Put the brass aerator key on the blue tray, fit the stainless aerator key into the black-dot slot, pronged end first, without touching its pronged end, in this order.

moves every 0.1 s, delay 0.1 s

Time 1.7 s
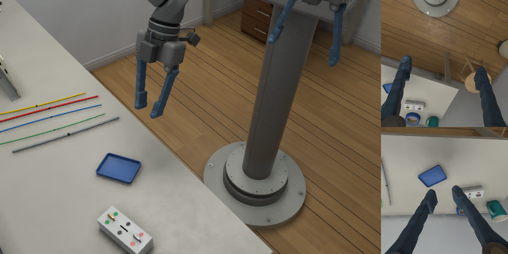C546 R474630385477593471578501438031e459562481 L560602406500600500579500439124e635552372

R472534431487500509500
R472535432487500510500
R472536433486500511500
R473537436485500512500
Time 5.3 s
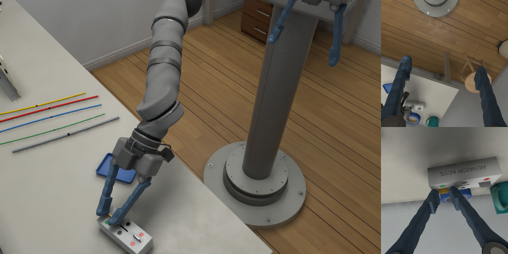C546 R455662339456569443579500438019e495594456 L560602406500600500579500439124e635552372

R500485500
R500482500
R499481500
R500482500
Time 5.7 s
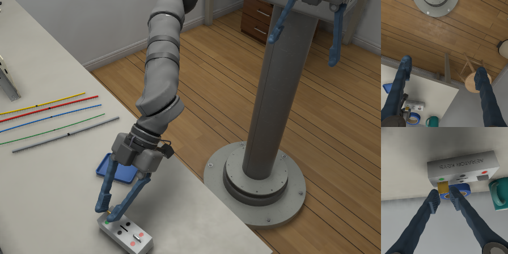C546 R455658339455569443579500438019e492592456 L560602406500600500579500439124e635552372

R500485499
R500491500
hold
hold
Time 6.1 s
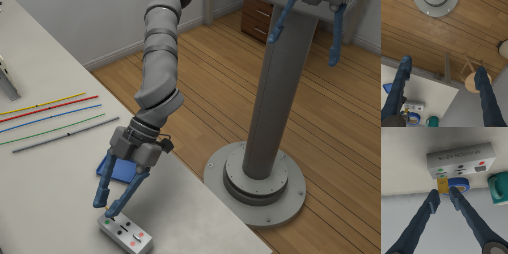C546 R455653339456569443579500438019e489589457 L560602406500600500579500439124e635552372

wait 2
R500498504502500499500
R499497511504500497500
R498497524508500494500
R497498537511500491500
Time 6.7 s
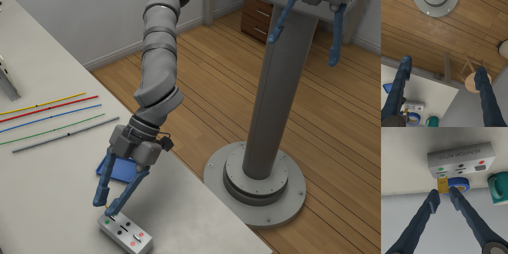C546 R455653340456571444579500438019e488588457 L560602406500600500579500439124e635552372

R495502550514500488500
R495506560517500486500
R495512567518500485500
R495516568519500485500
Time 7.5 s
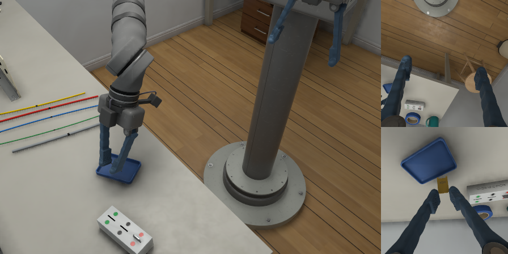C546 R452658371476592469578500438019e466581473 L560602406500600500579500439124e635552372

R499516516508500494500
R500516509
R500514505
R499512502
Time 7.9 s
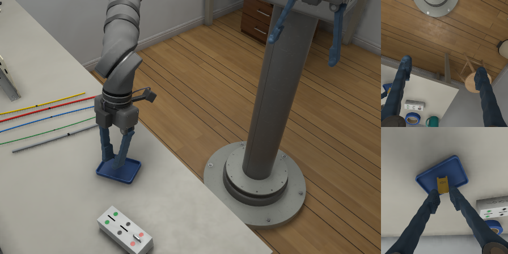C546 R452663378483596479579500438019e467582473 L560602406500600500579500439124e635552372

R500507501
hold
R500501500
hold
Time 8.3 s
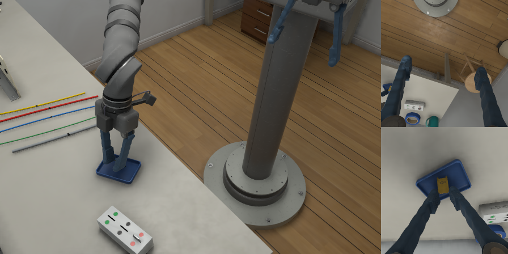C546 R451666378484597480579500438019e467584473 L560602406500600500579500439124e635552372

hold
hold
R500500500500500500507
hold
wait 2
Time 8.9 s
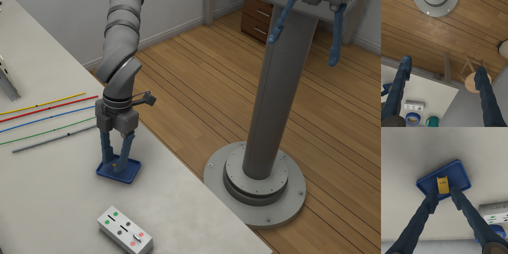C546 R451666378484597480579500438026e467584473 L560602406500600500579500439124e635552372

hold
hold
hold
R500493500 L494503495500500500460
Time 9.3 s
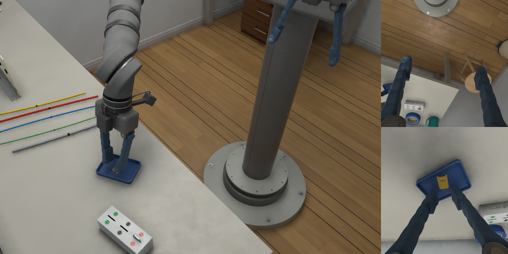C546 R451666378484597480579500438026e467584473 L560602406500600500579500439124e635552372

R501484501500500500540 L487506489499500501460
R503471504501500499540 L475511478497500503460
R507461510502500498540 L465516469494500504500
R515456521503500497540 L456520461492500506500
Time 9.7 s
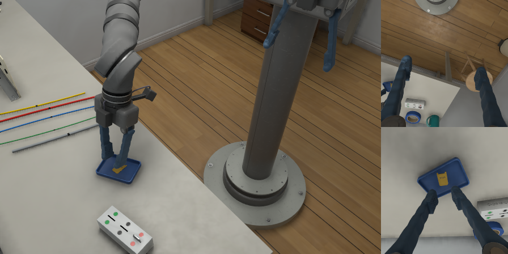C546 R452661379484597480579500438035e466582473 L556604403499600499579500439117e633552372

R523456532504500497540 L451523457491500507460
R530462543505500496540 L448525454490500508460
R534467549505500496540 L447526453490500508460
R536472553505500496540 L446527452490500507460
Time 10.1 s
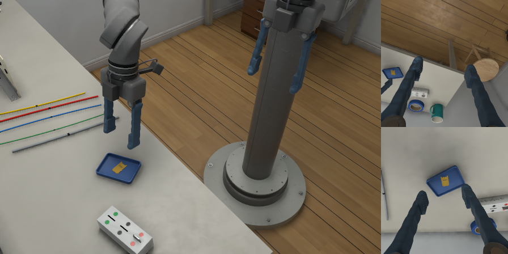C546 R458648388487598483579500438075e460572480 L541611390493599491579500439079e627554371

R537475555504500497537 L446528452491500507463e470520500
R536477553504500497500 L446529453491501507500
R533478548504500497500 L446530453491501508500
R527481538504500497500 L447530453490501508500
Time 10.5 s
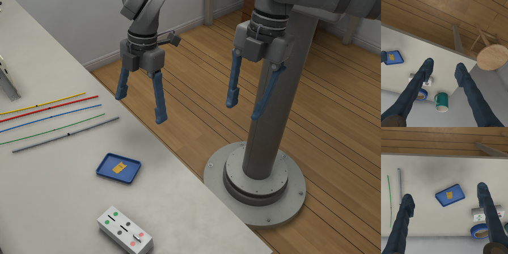C546 R469640404489598486579500438124e453565491 L525619375486598483579500439037e617559371

R520485528 L447530453490500508500
R512490517503500498500 L447531453490500508500
R507495509 L447531454490500508500e466528508
L447532454490500508500e465530510
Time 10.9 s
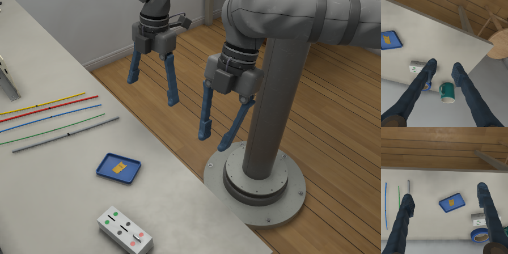C546 R475636413491599489579500438124e450561497 L509628361479594474579500439031e607566372

L448532454490500508500e464531512
L448533455490500508500e463526514
L448534455489500509500e461523517
L449535455488500509500
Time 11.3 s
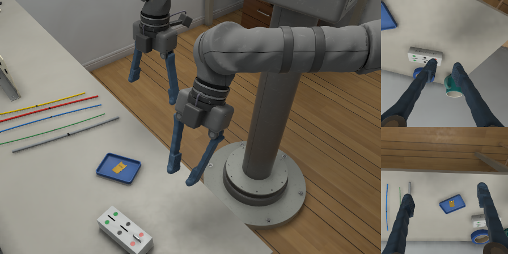C546 R476635413492599490579500438124e450560497 L493638347473590465579500439031e596574376

L450536456488501510500
L452536458487501510500e460529526
L457535462487501511500e462530528
L465530470488500509500
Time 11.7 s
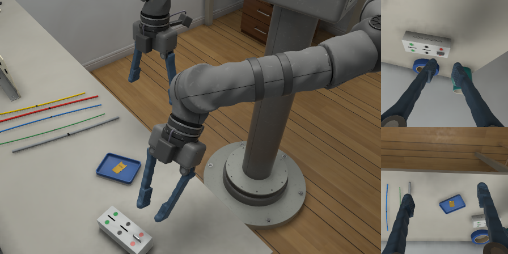C546 R476635413492599490579500438124e450560497 L478650334465582455579500438031e583582383

L475524478490500508500
L485516487
hold
hold
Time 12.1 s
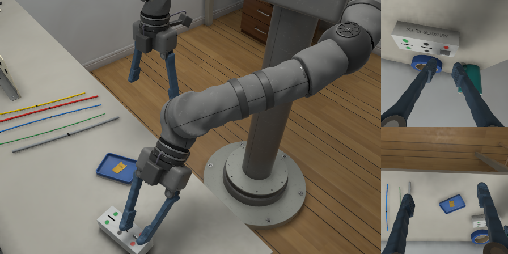C546 R476635413492599490579500438124e450560497 L471657327459575448579500438031e574589390

hold
L499500500
hold
L499501500
L500505501
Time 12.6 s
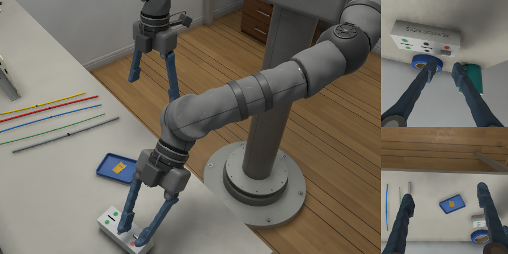C546 R476635413492599490579500438124e450560497 L470657327459574447579500438031e573590391

L500509502
L500513502
L500514501
L500512500
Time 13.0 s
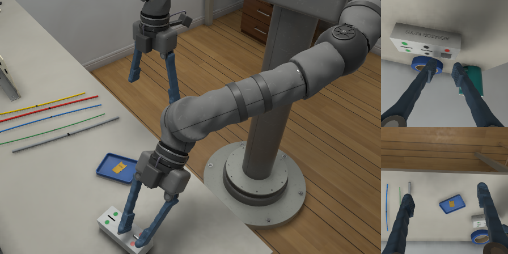C546 R476635413492599490579500438124e450560497 L470659327459574447579500438031e573591391

L500510500
hold
hold
hold
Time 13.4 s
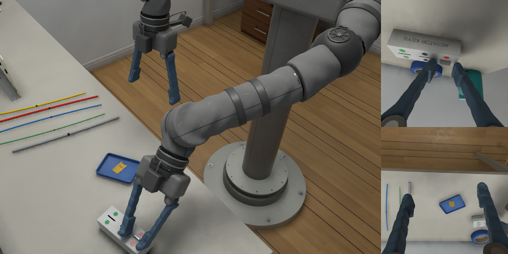C546 R476635413492599490579500438124e450560497 L470663327459574447579500438031e572593393

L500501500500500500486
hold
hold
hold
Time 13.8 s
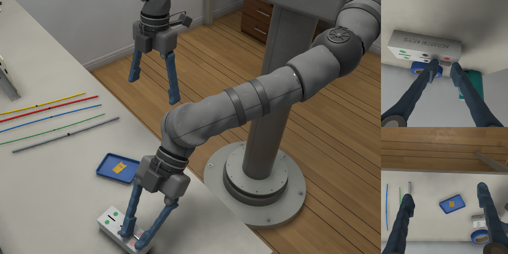C546 R476635413492599490579500438124e450560497 L470663327459574447579500438020e572593393

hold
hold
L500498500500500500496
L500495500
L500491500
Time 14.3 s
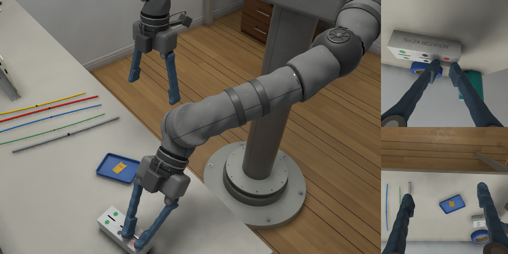C546 R476635413492599490579500438124e450560497 L470663327459574447579500438019e572593393

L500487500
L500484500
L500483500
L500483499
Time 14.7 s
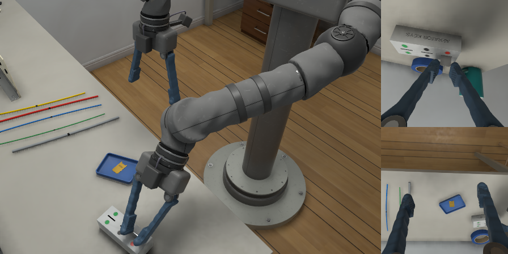C546 R476635413492599490579500438124e450560497 L470659327459574447579500438020e573591391

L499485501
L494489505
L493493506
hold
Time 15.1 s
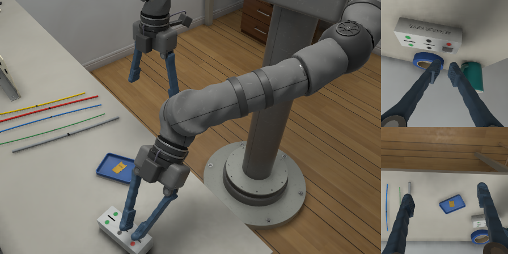C546 R476635413492599490579500438124e450560497 L469655328459574447579500438015e574589390

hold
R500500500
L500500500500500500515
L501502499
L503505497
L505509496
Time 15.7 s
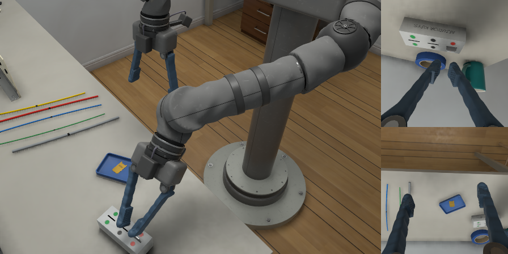C546 R476635413492599490579500438124e450560497 L468654329459574447579500438015e572588391

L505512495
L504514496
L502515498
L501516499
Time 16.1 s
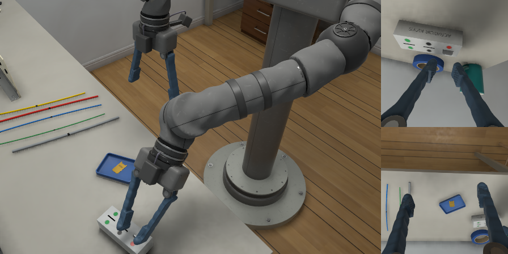C546 R476635413492599490579500438124e450560497 L470657327459574447579500438030e573590391

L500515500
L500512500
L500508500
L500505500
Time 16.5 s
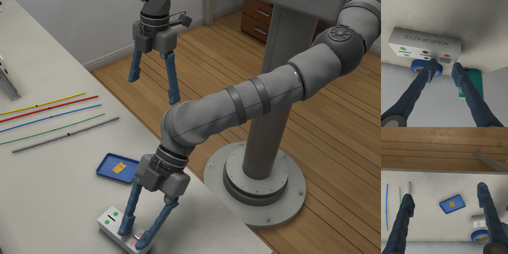C546 R476635413492599490579500438124e450560497 L470662327459574447579500438030e572592392

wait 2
L500501500500500500490
L500501500500500500490
L500501500500500500490
hold
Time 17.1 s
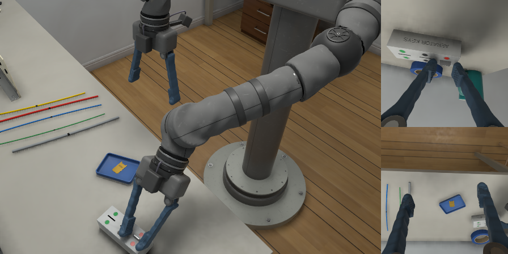C546 R476635413492599490579500438124e450560497 L470663327458574447579500438030e572593393

L500501500500500500492
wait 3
L500498500
L500496500
L500491500
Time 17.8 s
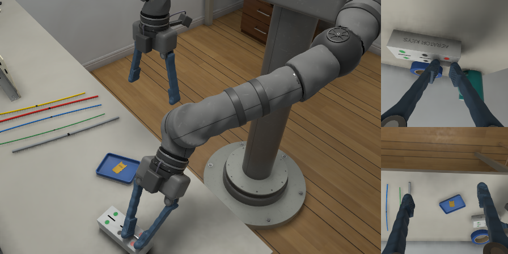C546 R476635413492599490579500438124e450560497 L470663327458574447579500438019e572593393

L500487500
L500484500
L500483500
L500483499
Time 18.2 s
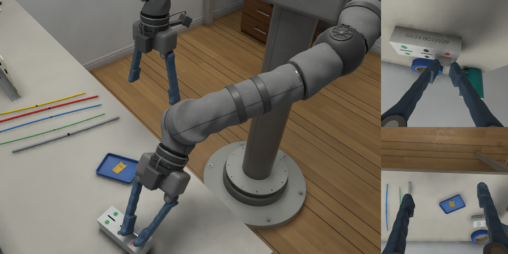C546 R476635413492599490579500438124e450560497 L470660327458574447579500438019e572591391

L499485501
L493488506
L485492512
L479496517
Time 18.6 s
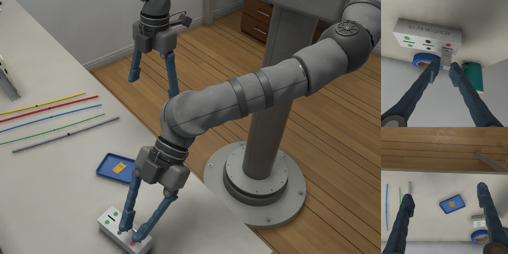C546 R476635413492599490579500438124e450560497 L470655327459574447579500438019e573588390

L477501518
L483505513
L490507508
L496506503
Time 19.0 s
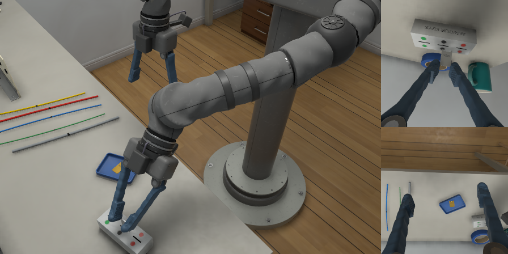C546 R476635413492599490579500438124e450560497 L463655332458574448579500438019e567588395

hold
hold
hold
hold
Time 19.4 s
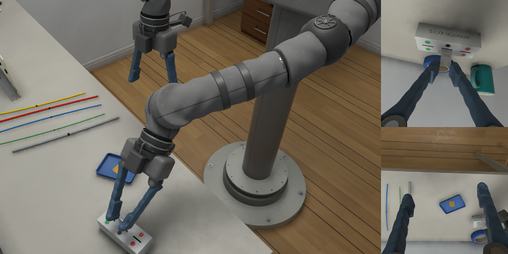C546 R476635413492599490579500438124e450560497 L462656333458574447579500438019e565589397

L500501500
L500502500
L500503500
L500504500
L500504500
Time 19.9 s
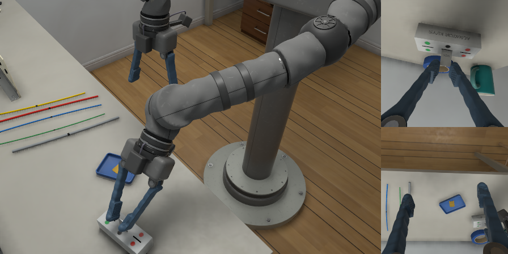C546 R476635413492599490579500438124e450560497 L462657333458574447579500438019e565590397

hold
hold
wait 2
L500504500
L500508500
